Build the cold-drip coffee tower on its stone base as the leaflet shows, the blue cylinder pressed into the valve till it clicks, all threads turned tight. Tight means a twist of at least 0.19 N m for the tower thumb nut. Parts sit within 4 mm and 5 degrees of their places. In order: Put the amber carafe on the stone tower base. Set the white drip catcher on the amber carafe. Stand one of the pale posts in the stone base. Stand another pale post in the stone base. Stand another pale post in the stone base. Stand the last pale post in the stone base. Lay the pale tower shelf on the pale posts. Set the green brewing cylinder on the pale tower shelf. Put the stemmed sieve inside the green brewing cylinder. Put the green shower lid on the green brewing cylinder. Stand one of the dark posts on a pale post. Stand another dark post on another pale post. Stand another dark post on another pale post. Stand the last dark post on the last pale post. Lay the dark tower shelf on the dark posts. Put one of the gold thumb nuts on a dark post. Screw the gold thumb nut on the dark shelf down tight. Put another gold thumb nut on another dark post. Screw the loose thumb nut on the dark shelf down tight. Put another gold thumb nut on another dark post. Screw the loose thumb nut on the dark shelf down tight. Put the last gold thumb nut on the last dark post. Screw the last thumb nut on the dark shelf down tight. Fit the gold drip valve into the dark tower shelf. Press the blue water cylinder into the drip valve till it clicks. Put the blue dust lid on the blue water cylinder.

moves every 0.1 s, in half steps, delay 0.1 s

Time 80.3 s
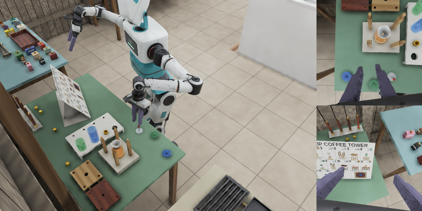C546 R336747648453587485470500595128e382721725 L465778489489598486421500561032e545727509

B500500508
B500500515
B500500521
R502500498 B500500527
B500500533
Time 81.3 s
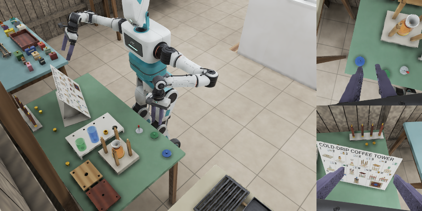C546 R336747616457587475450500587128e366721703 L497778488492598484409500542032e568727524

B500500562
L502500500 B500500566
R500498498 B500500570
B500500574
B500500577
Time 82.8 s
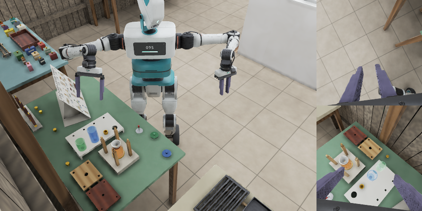C546 R404747507492587451401500516128e354721587 L604778551508598484410500456032e622727627

B500500579
B500500576
B500500574
R498500500 B500500571
B500500567
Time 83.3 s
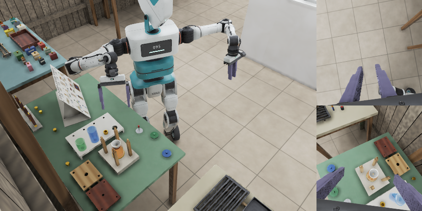C546 R444747489507587451401500487128e374721550 L623778589512598487427500432032e617727668

B500500563
B500500559
B500500554
B500500549
L500500498 B500500545
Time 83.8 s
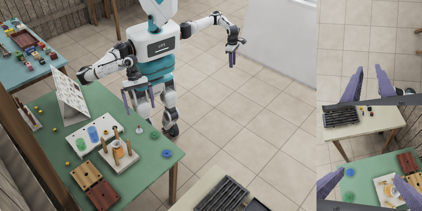C546 R477747483518587454406500465128e396721527 L629778621515598490444500417032e605727698

R498500500 B500500540
B500500534
B500500527
B500500521
B500500516
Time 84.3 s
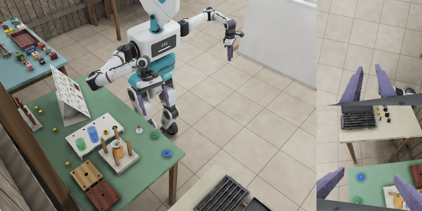C546 R497747483524587456412500453128e412721515 L629778640516598492456500410032e595727714

R498500500 L500500498502502500500 B500500510
hold
L500500498500500500500 B506500501
B518500500
B531500500
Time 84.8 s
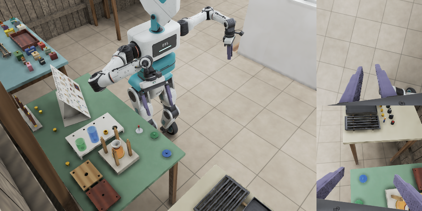C546 R501746483525586457413500450128e416721512 L630778643516598492457500410032e593727717

B542500500
B550500501
L500500500 B557500501
B562500501
B564500500
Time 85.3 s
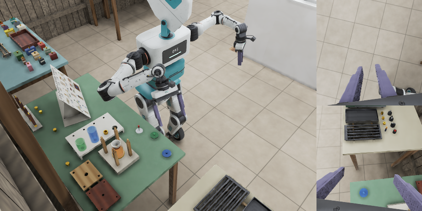C546 R518747463525587457413500450128e431721494 L647778623516598492458500409032e608727699

B563500500
B559500501
B554500501
B546500500
B536500500
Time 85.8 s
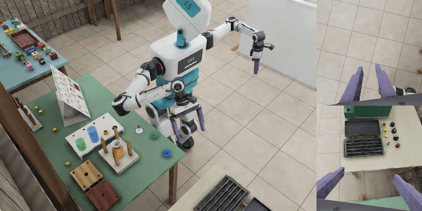C546 R540747437525587457413500450128e453721468 L668778598516598493458500409032e629727674

B524500500
B512500500
B503500494
B499500480
R496500500 B499500462
